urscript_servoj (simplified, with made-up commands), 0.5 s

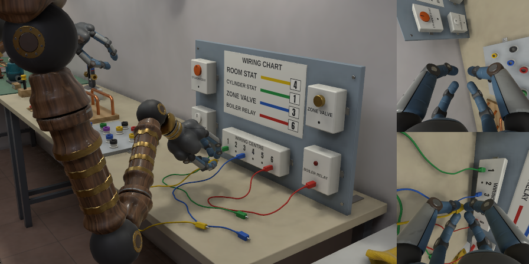R joints 37 12 -79 120 -19 -83 83, 652 27 101, 77 6 -64, 50 -68 54, 18, tips 0 -21 178, 16 0 176, 0 17 176, -22 1 179. L joints 107 59 -69 126 80 -75 37, 564 552 349, 72 -23 -65, -65 -53 -54, 38, tips 0 29 179, 29 0 179, 0 -28 179, -29 0 179. Torso joints 409. Base. Camera -176 -1100 632, 54 78 -30, 82 -57 -1
right: servoj([0.6388, 0.2068, -1.3766, 2.0969, -0.3398, -1.4438, 1.4447])
right: rq_move(231)
right: set_thumb([0.000, -0.021, 0.178])
right: set_index([0.016, 0.000, 0.176])
right: set_middle([0.000, 0.017, 0.176])
right: set_ring([-0.022, 0.001, 0.179])
left: servoj([1.8611, 1.0273, -1.2033, 2.2030, 1.4016, -1.3052, 0.6485])
left: rq_move(206)
left: set_thumb([0.000, 0.029, 0.179])
left: set_index([0.029, 0.000, 0.179])
left: set_middle([0.000, -0.028, 0.179])
left: set_ring([-0.029, 0.000, 0.179])
set_torso([0.409])
set_base([0.000, 0.000, 0.0000])

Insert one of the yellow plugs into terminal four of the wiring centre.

right: servoj([0.4626, 0.3813, -1.2126, 1.9317, -0.3060, -1.4850, 1.6458])
right: rq_move(234)
right: set_thumb([0.000, -0.018, 0.177])
right: set_ring([-0.017, -0.001, 0.176])
left: servoj([1.8642, 1.0258, -1.2033, 2.2039, 1.4033, -1.3054, 0.6462])
left: set_thumb([0.000, 0.029, 0.178])
left: set_ring([-0.029, 0.000, 0.178])
